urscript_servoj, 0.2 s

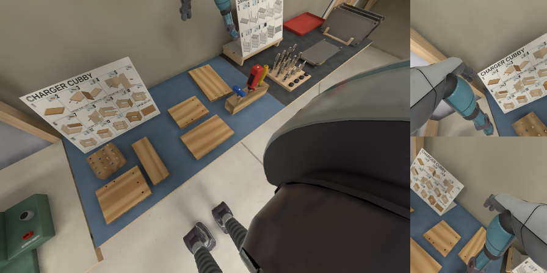R joints 29 105 6 131 88 -56 36, 552 -362 1188, 1 0 -100, 98 21 1, 119, tips 21 -39 134, 30 155 135, 6 155 136. L joints 70 36 -18 117 40 -110 32, 710 260 1135, 0 0 -100, -100 0 0, 119, tips 22 14 152, 30 -130 154, 6 -130 154. Torso joints 474. Base. Head -39 62. Camera 169 -40 1415, 36 -29 -89, -63 -78 0
servoj([0.4980, 1.8350, 0.1106, 2.2911, 1.5349, -0.9827, 0.6220]) # right
rq_move(0) # right
set_thumb([0.021, -0.039, 0.134]) # right
set_index([0.030, 0.155, 0.135]) # right
set_middle([0.006, 0.155, 0.136]) # right
servoj([1.2246, 0.6300, -0.3163, 2.0420, 0.7008, -1.9177, 0.5518]) # left
rq_move(0) # left
set_thumb([0.022, 0.014, 0.152]) # left
set_index([0.030, -0.130, 0.154]) # left
set_middle([0.006, -0.130, 0.154]) # left
set_torso([0.474])
set_base([0.000, 0.000, 0.0000])
set_head([-0.6761, 1.0899])

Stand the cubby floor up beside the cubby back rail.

servoj([0.6577, 1.7572, 0.0035, 2.3087, 1.6241, -1.0306, 0.4274]) # right
set_thumb([0.021, -0.036, 0.136]) # right
set_index([0.030, 0.152, 0.136]) # right
set_middle([0.006, 0.154, 0.136]) # right
servoj([1.2250, 0.6314, -0.3153, 2.0398, 0.7012, -1.9164, 0.5497]) # left
set_base([0.000, 0.000, 0.0002])
